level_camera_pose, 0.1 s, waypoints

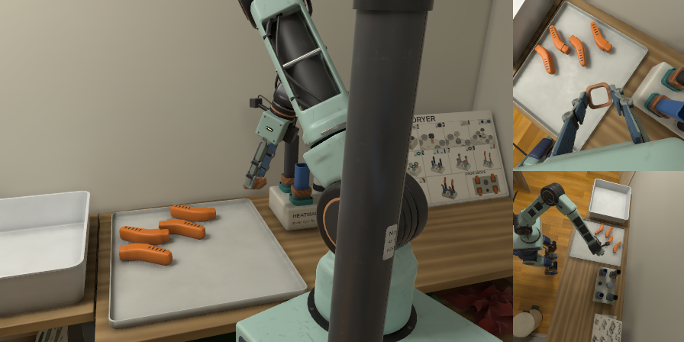R 3 414 1054, -33 93 15, 42 1 91, 49. Base. Camera 608, 0 35 94, 100 -1 0
R501603514467593515542501591049 B500500500

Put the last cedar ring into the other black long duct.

R515597526471593522557499582040
